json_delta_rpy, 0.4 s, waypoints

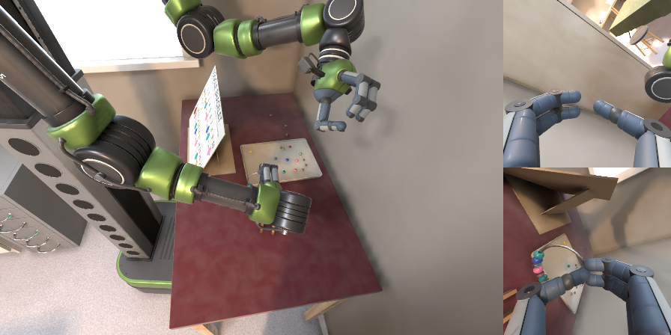R 483 -78 190, -15 96 -23, 22 26 94, 0, tips 0 -5 128, 12 5 131, -12 4 131. L 614 -196 477, 10 -99 -12, -44 7 -90, 16, tips 0 17 129, 12 -16 130, -12 -16 130. Base. Camera 450 -513 732, 0 64 -77, 100 3 2

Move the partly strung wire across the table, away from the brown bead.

{"right": {"position": {"x": -0.2, "y": 0.0, "z": 0.2}, "rotation": {"roll": -0.1, "pitch": 0.0, "yaw": 0.0}, "thumb": {"thumb_x": 0.0, "thumb_y": 1.6, "thumb_z": -0.7}, "index": {"index_x": 0.0, "index_y": -2.5, "index_z": -1.9}, "middle": {"middle_x": 0.0, "middle_y": -3.0, "middle_z": -2.1}}, "left": {"position": {"x": -0.2, "y": 0.0, "z": 0.2}, "rotation": {"roll": -0.1, "pitch": -0.1, "yaw": 0.0}, "thumb": {"thumb_x": 0.0, "thumb_y": 0.1, "thumb_z": -0.1}, "index": {"index_x": 0.0, "index_y": -0.1, "index_z": -0.1}, "middle": {"middle_x": 0.0, "middle_y": -0.1, "middle_z": -0.1}}, "base": {"forward": -28.2, "left": -19.1, "turn_left": -11.3}}
